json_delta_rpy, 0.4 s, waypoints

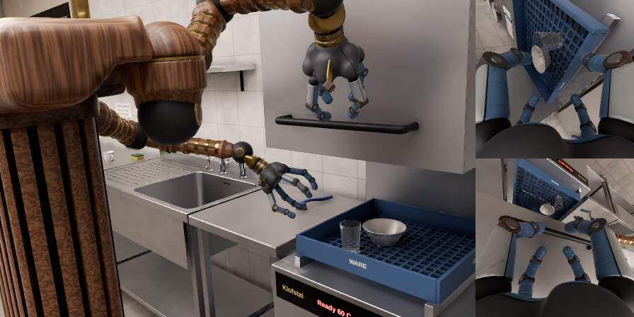R 474 -369 557, 51 25 -82, 15 92 37, 61, tips 0 -41 179, 40 0 178, 0 40 178, -40 0 178. L 764 5 167, 35 -70 -62, -83 7 -56, 119, tips 0 69 179, 70 0 179, 0 -69 179, -69 0 179. Camera -389 -980 679, 64 74 -22, 74 -67 -7

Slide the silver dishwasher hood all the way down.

{"right": {"position": {"x": 28.1, "y": -53.9, "z": -22.8}, "rotation": {"roll": 8.8, "pitch": -11.9, "yaw": -7.3}, "thumb": {"thumb_x": 0.0, "thumb_y": 0.2, "thumb_z": -0.1}, "index": {"index_x": 0.3, "index_y": 0.0, "index_z": 0.1}, "middle": {"middle_x": 0.0, "middle_y": 0.4, "middle_z": 0.1}, "ring": {"ring_x": -0.3, "ring_y": 0.0, "ring_z": 0.1}}, "left": {"position": {"x": -4.6, "y": 97.5, "z": 11.3}, "rotation": {"roll": 2.0, "pitch": 1.2, "yaw": 9.9}, "thumb": {"thumb_x": 0.0, "thumb_y": -0.3, "thumb_z": 0.0}, "index": {"index_x": -0.1, "index_y": 0.0, "index_z": 0.0}, "middle": {"middle_x": 0.0, "middle_y": -0.4, "middle_z": 0.0}, "ring": {"ring_x": 0.2, "ring_y": 0.0, "ring_z": 0.0}}}
